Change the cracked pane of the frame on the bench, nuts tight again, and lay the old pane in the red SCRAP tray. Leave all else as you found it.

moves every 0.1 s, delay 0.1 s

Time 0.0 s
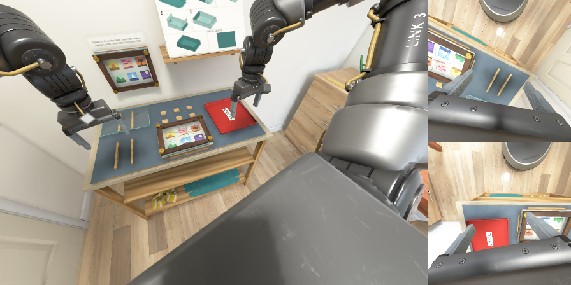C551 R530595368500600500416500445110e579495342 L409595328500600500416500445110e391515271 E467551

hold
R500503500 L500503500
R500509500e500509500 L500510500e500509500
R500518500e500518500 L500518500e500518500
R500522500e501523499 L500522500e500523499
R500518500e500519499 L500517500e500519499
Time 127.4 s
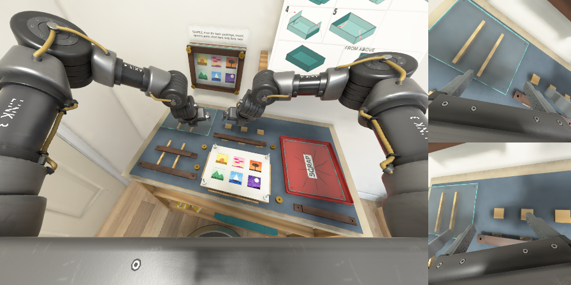C553 R523625380485583554599515504109e589545328 L479625378511583555599484504109e422530329 E500553

hold
hold
hold
R495500503500501500500 L495500505500501500500
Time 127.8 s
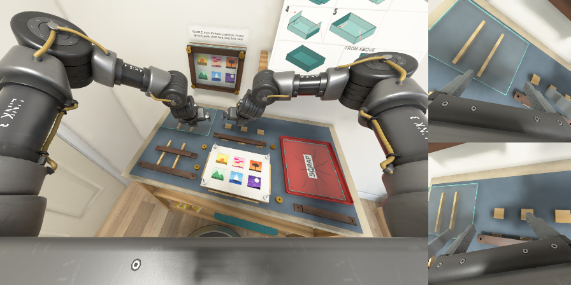C553 R523625380485583554599515504109e589545328 L479625379511583555599484504109e422531329 E500553

R487500506500503500500 L487500511500503500500
R475500512500506500500 L474500522500506500500
R466501517500508500500 L466501529500508500500e462513495
R459501520500510500500 L460501535500510500500e458516493
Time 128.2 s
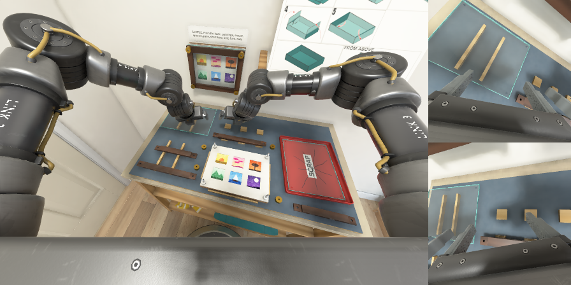C553 R519625382487583554599515501109e583546330 L474625382513583554599485500109e417531328 E500553

R457502521500510500500 L458503536500510500500e463517493
R456503522500510500500 L457503538501510500500e467521493
R457506522501510500500 L458506537500510500500
R458509521501509500500 L460508535500509499500
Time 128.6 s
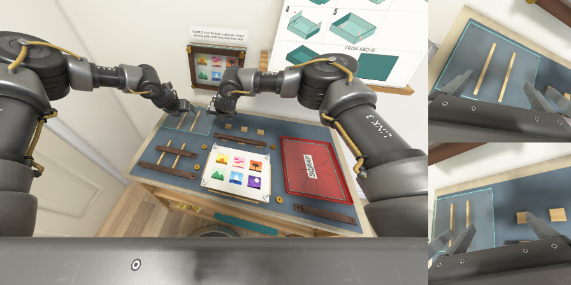C553 R501626392495583555598516486109e555549331 L457626398520583552598485486109e401540325 E500553

R461511520501508500500 L464511532500508499500
R471512515500505500500 L473512523501505500500
R482510510501503500500 L484510514501503500500
R493506505 L493506506
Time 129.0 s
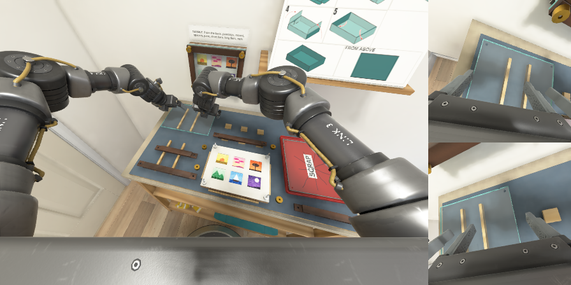C553 R488631398500583555596515477109e536555327 L444631409526583549596484477109e400546325 E500553

hold
R501500500500500500500 L500500500
R500500500
hold
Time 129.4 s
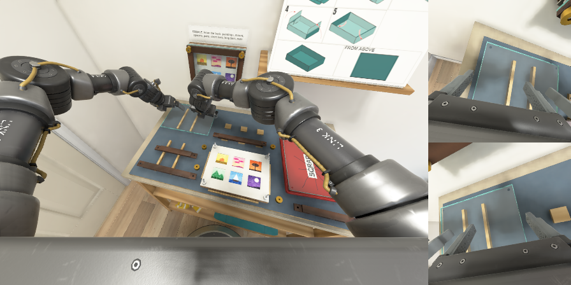C553 R486632399500583556596516476109e534556327 L443632410526583549596484476109e399547325 E500553

hold
R500507500 L501506500
R500514500 L502513500
R499520501 L503520500
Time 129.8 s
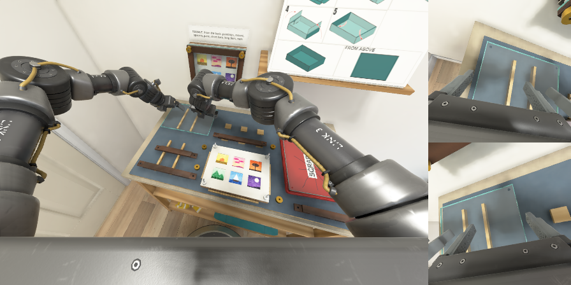C553 R486633399500583556596516476109e533557327 L443633410526583550596484476109e400548325 E500553

R497521501 L502521500
R497518501 L502518499
R498514500 L501513499
R498506500 L503507499
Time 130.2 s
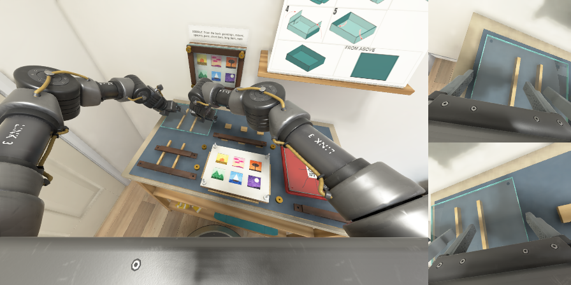C553 R485640399500583556596516476109e531562325 L444640410526583549596484476109e401552326 E500553

R497503500 L504503499
R496500501 L505500499
R496500501 L504500498
R496499501 L504499499
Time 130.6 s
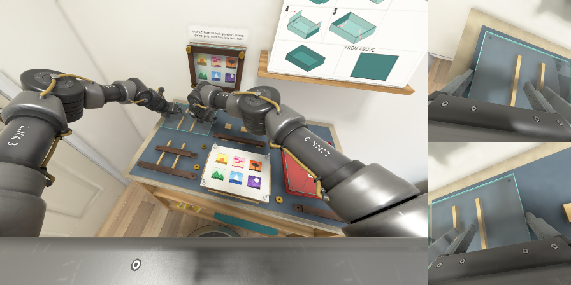C553 R484642400500583556596516476109e529563324 L445642410526583550596484476109e402554326 E500553

R495499501 L505499499
L505499499500500500500
hold
hold
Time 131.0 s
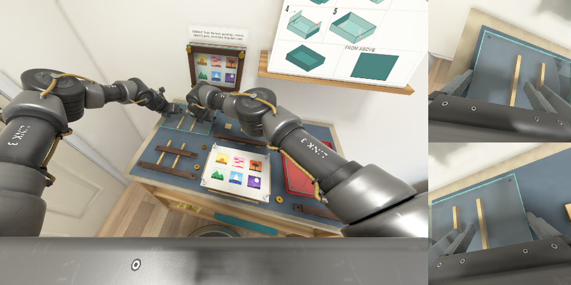C553 R484642400501583556596515476110e527564323 L445642409525583550596485477110e402554326 E500553

R496496499 L506496498
R496492499 L506492498
R496486500 L506487499
R496482499 L506482498
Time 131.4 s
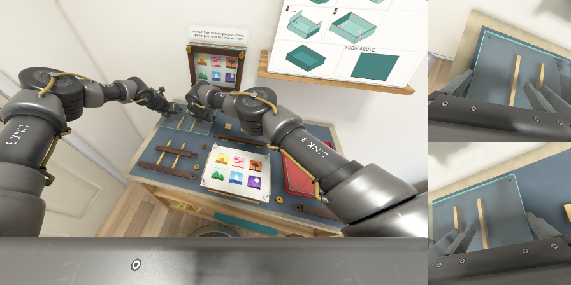C553 R484641400501583556596514476110e527563323 L445640409524583550596486477110e402553326 E500553

R497476496 L507476496
R499471491 L509471491
R506471480500498501500 L515471477500500499500e489473494
R512475467500497501500 L521474463500499499500
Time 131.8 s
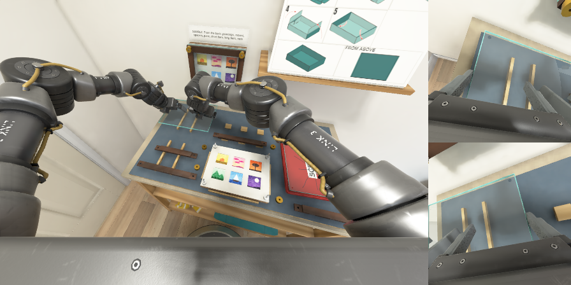C553 R485631397502583556596514476110e533555326 L446631406524583550596486478110e399545324 E500553

R518482456500496501500e550478513 L527482450500498499500
R521488451501495502500e548483510 L529489445500496498500
R522494450500494502500e543486508 L530494442499496498500
R521498449500493502500e537484504 L530497440499496498500
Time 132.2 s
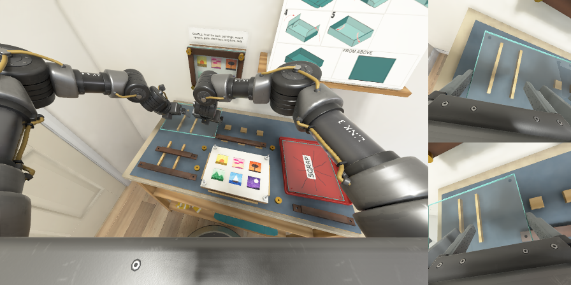C553 R494627380498583556597514482110e551549331 L455627387521583552598486483110e394538322 E500553

R520495450500493501500e527475501 L529495442500495498500
R521497448500494501500e520472499 L530497440500495498500
R521497448500494501500e513468497 L530497440499495498500
R522498449500494502500e513474497 L531497441499496499500
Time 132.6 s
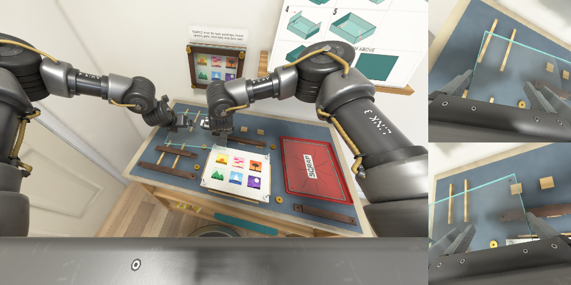C553 R503626361495583556598514489110e559539331 L464626365517583553599486490110e399534323 E500553

R521498449499493502500e505474495 L531498441499495499500
R521499451499493502500e501476495 L530499443500495498500
R518498456500494501500 L527499448500496498500
R514499461500495501500 L524498456500497498500
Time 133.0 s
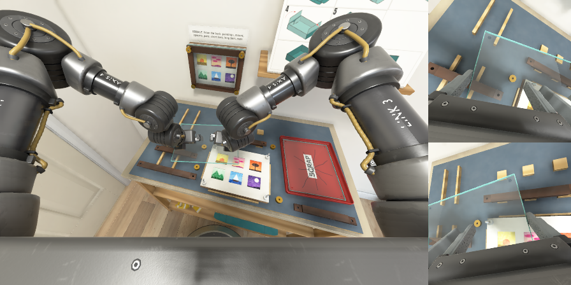C553 R512625345491583555599514495110e560531329 L472626346514583554599486497110e414530327 E500553

R509499470500496501500 L518499467500497499500
R505499479499497502500e494492497 L514499477500498498500
R501499489e496492497 L510499487
hold
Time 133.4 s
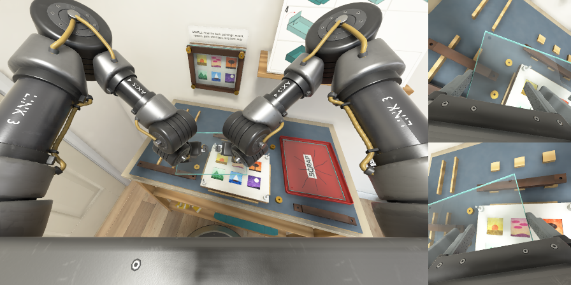C553 R517625335489583555599514499110e557528329 L477625335511583554599486500110e435526328 E500553

hold
R495499499
hold
hold
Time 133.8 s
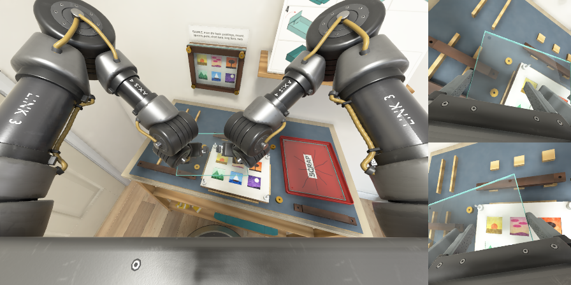C553 R517625334489583554599514499110e557526328 L477625334512583554599486500110e437525328 E500553

hold
B499500498
B499500495
B498500493
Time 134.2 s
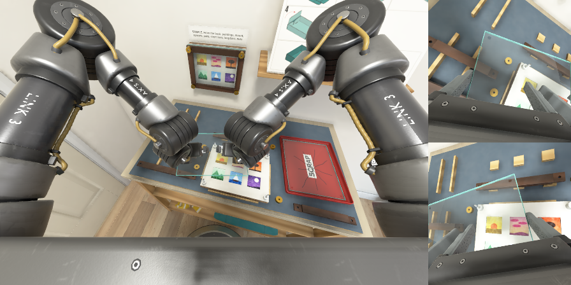C553 R517625334489583554599514499110e557526328 L477625334512583554599486500110e437525328 E500553

B498500491
B497500489
B497500486
B496500485
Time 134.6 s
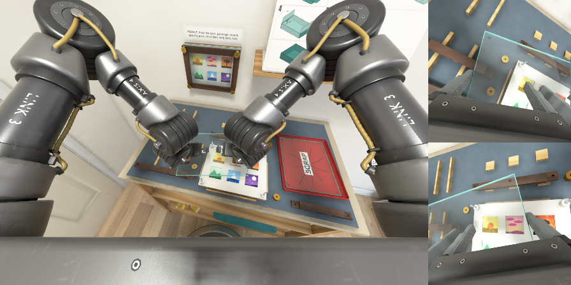C553 R517625334489583554599514499110e557526328 L477625334512583554599486500110e437526328 E500553

B496500484
B496500483
B496500482
B495500482
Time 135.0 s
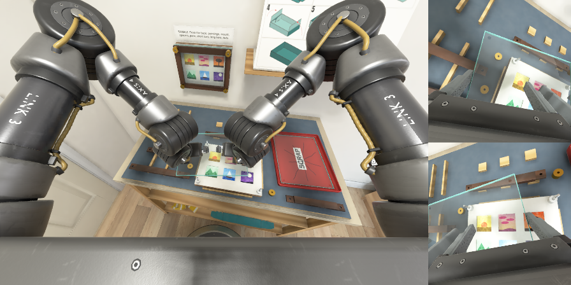C553 R517625334489583554599514499110e556526329 L477625334512583554599486500110e437526328 E500553

B495500482
B495500482
B496500483
B496500484
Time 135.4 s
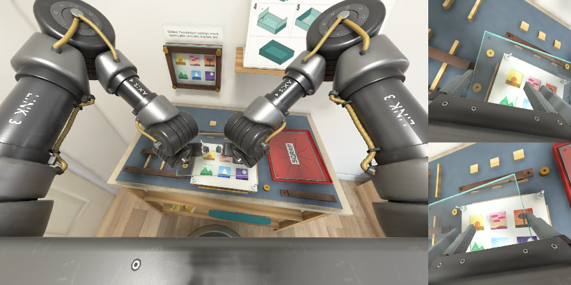C553 R517625334489583554599514499110e556526329 L477625334512583554599486500110e437526328 E500553

B496500485
B496500486
B497500488
B498500491
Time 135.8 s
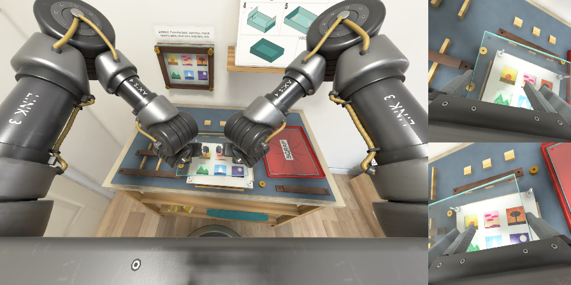C553 R517625334489583554599514499110e557526328 L477625334512583554599486500110e437526328 E500553

B498500493
B499500495
hold
B500500498
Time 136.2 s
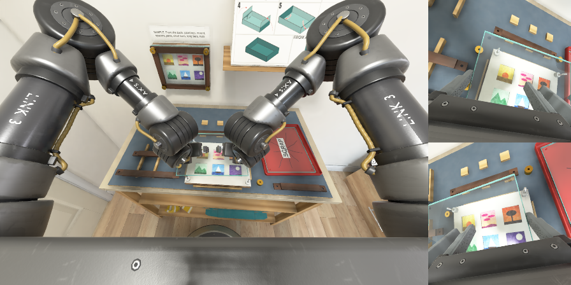C553 R517625334489583554599514499110e557526328 L477625334512583554599486500110e437526328 E500553

B498500495
B497500491
B496500487
B496500485
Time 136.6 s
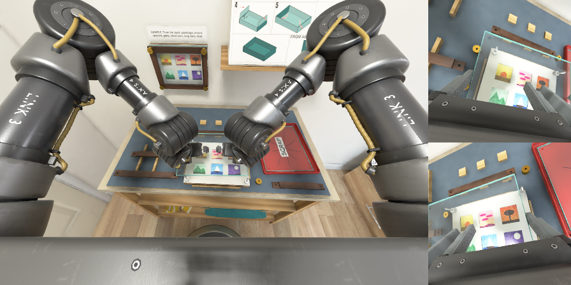C553 R517625334489583554599514499110e557526328 L477625334512583554599486500110e437526328 E500553

B497500486
B498500489
B499500494
hold
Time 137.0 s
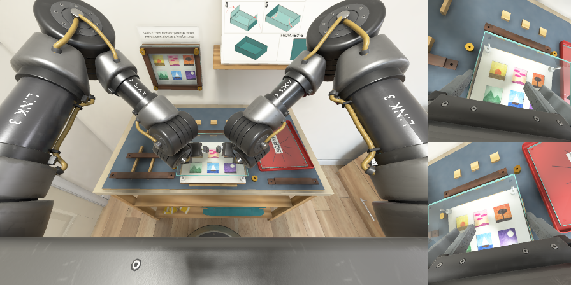C553 R517625334489583554599514499110e557526328 L477625334511583554599486500110e437526328 E500553

hold
R496503499 L505504499
R496508498 L505508499
R496511498 L505512499
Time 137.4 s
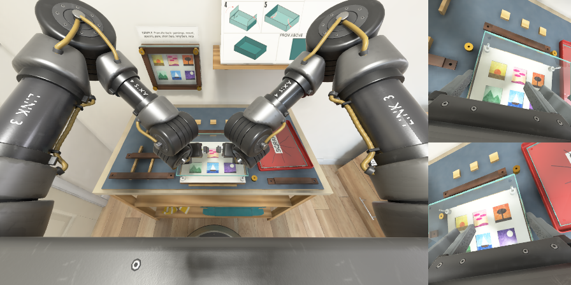C553 R517627334489583554599514499110e557528329 L477627334512583554599486500110e438527329 E500553

R496511499 L505510500
L505507500
hold
R496499499
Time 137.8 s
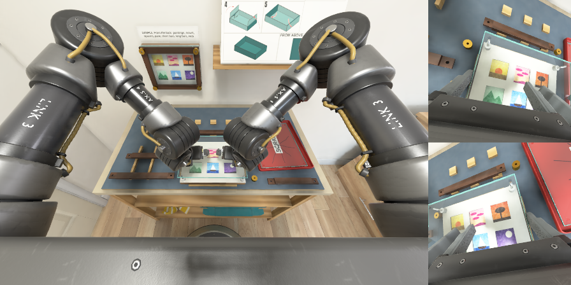C553 R517630334489583554599514499110e557531329 L477630334512583554599486500110e438530329 E500553

hold
R495499499
R496499499
L505499499
R496501499 L505501499
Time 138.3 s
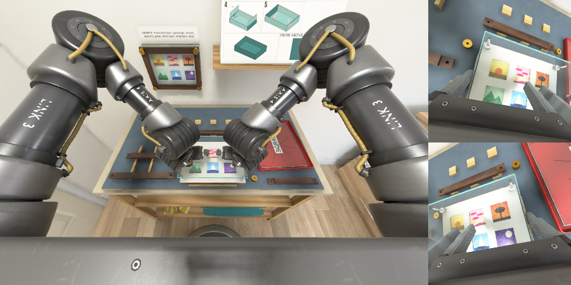C553 R517630334489583554599514499110e556531329 L477630334512583554599486500110e438531329 E500553

R496503499 L505503499
R495505500 L505505500
R495505500 L505505500
L505504500
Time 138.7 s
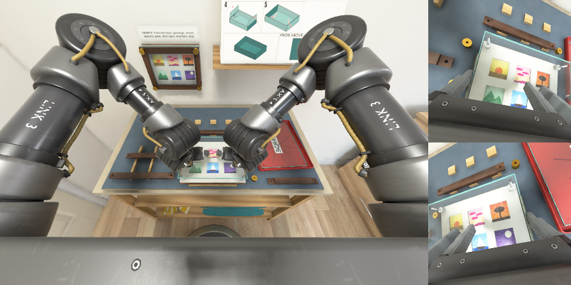C553 R517631334489583554599514499110e556532330 L478631334512583554599486500110e439532329 E500553

R496501499
hold
hold
hold
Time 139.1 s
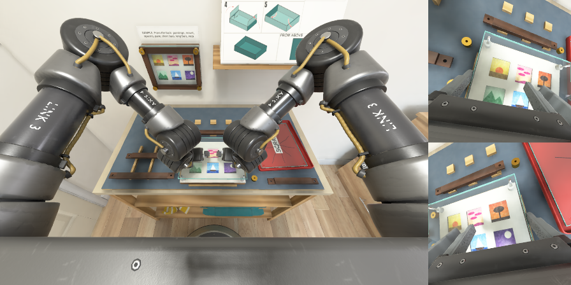C553 R517632334489583554599514499110e557534330 L478632334512583554599486500110e439533330 E500553

R495503499 L504503500
R495507499 L504507500
R495510499 L504510499
R495509499 L504510500
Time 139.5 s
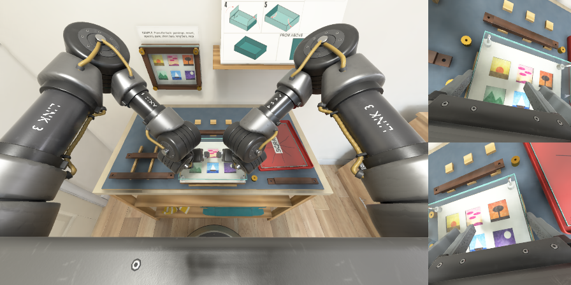C553 R517635334489583554599514499110e556536330 L478635334512583554599486500110e439536330 E500553

R495507499 L505508500
R496505499 L504505500
R500502499 L500502499
R504500499 L496500499
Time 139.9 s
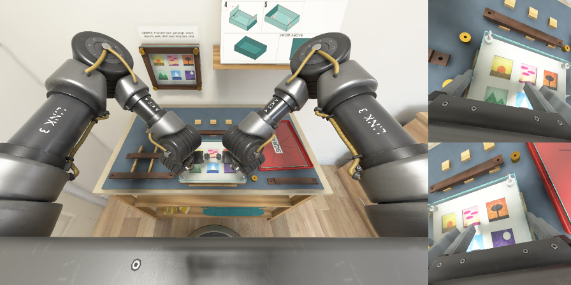C553 R517637334488583554599514499110e557539331 L477637334512583554599486500110e438539331 E500553

R505499499 L495499499
hold
hold
hold
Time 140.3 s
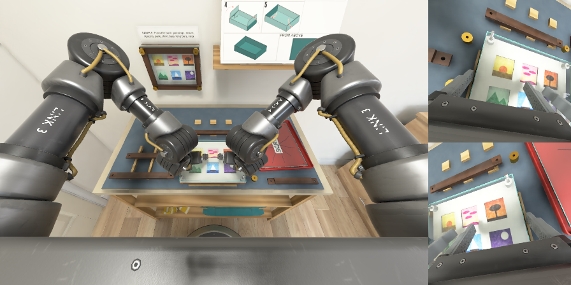C553 R519637334487583554599515500109e559539331 L476637334513583555599485500109e436539331 E500553

R501492500 L500492500
R501483500 L500483500
R500472500 L500472500
R502467499500501500460e499464492 L499467500499502500460
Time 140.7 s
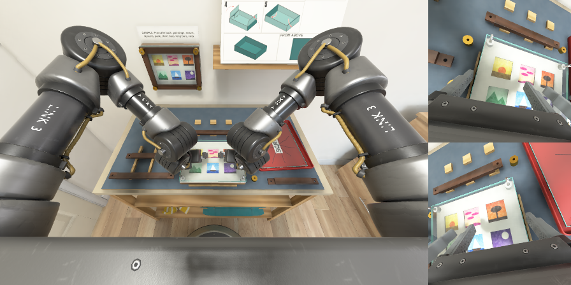C553 R519632334487583554599516500109e560534330 L476632334513583554599484500109e436533330 E500553

R513470496497509499460 L492470500496510502460
R527477491493518499460 L484477501493520503460
R541486486489526499460 L474487502490529504460e394504480
R550491484488530499468 L467492503489533505465e394509471
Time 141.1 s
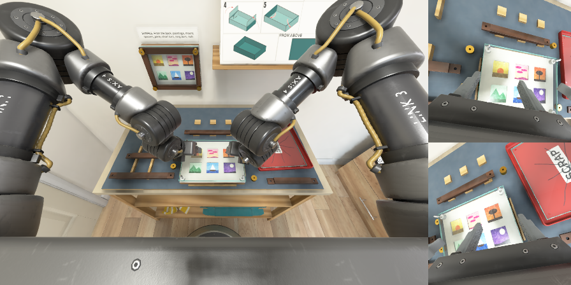C553 R527623331497587550597514480069e561521327 L471623334520587544597488480069e411528326 E500553

R557496481487532500500 L464495503490535506500
R560498479487532502500 L464497502491536507500
R560500478488532504500 L463499503492535509500
R559501479489531505500e566495484 L462500504493534510500
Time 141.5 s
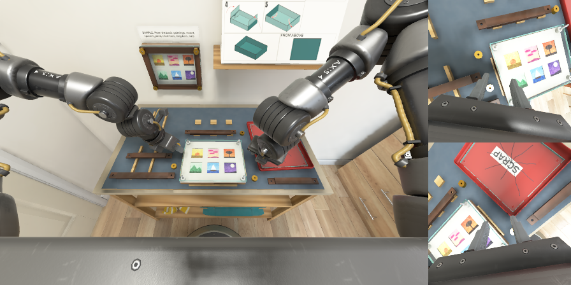C553 R547621325512593534583510445046e574516325 L459621335527593524583490444046e387531316 E500553

R558503479489532506500 L459502504494534511500
R556505479489532507500 L459504504495535512500
R554509479490534509500 L458507504496536513500e501492498
R552513480491534510500e586530457 L460509505497536514500e506491502
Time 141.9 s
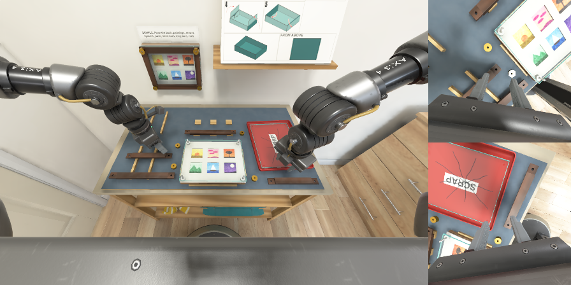C553 R571623316513598513547505412046e609517313 L442623337518598504546495411046e378529310 E500553

R547521482492533511500e582543453 L463515505499535514500e510494505
R539528485494531510500e569551454 L469521504501533513500
R525529491496524508500 L479521503501525510500
R512524496498516505500 L488519502501516506500e507512508
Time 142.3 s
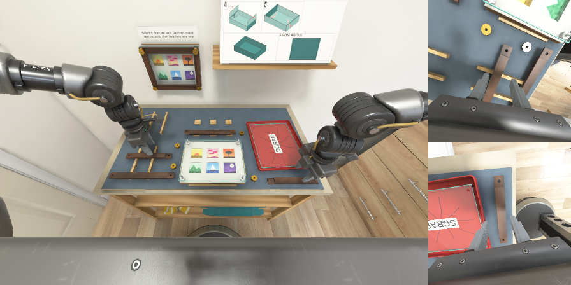C553 R585632310502600501507501400046e635534297 L429629338502600499506499400046e381528313 E500553

R503513499499507502500e509516493 L495511501501507503500e502512505
Le498507501
L499501500
R500500500501500500500
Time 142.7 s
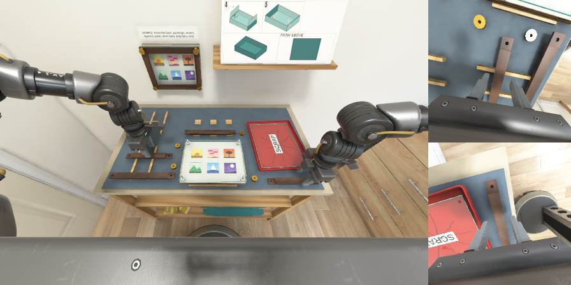C553 R587636309500600500501500400046e638538295 L428632339500600500499500400046e382532314 E500553

hold
R500500500
R500503500 L500503500
R500509500 L500509500
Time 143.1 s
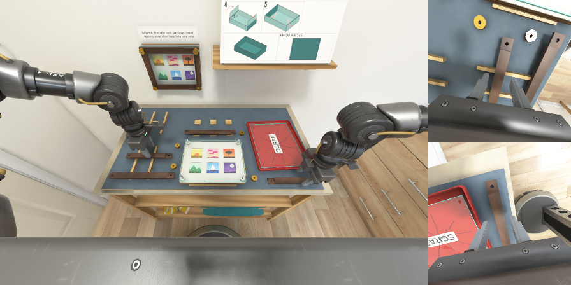C553 R587636310500600501501501400046e638539295 L428633339500600500500500400046e382532314 E500553

R500516500 L500516499
R500520500 L500520500
R500520501e501518502 L500520500
R500517500e501518501 L500517500
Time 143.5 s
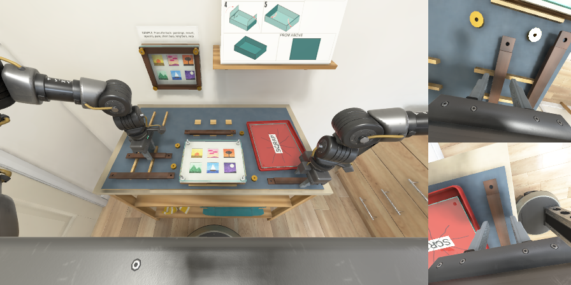C553 R587642310500600500501500400046e638542296 L428638339500600500500500400046e382535315 E500553

R500511500e501514500 L500511500
R500505500500500500500 L500506499e500508501
hold
R500500500
